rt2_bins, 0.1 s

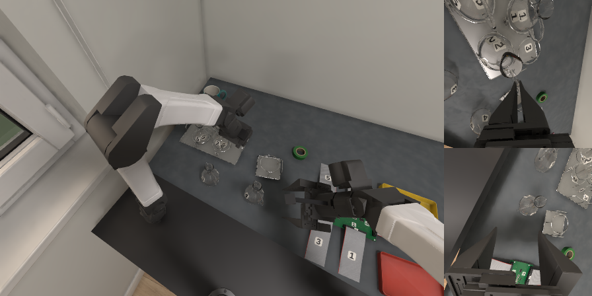R 260 -42 925, 5 43 -90, 91 35 21, 75. L 428 226 898, 41 -14 -90, 90 -12 43, 5. Camera 15 34 1493, 47 26 -84, 49 -87 0

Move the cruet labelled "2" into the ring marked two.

0 128 128 128 128 128 128 0 127 128 125 128 128 128 255
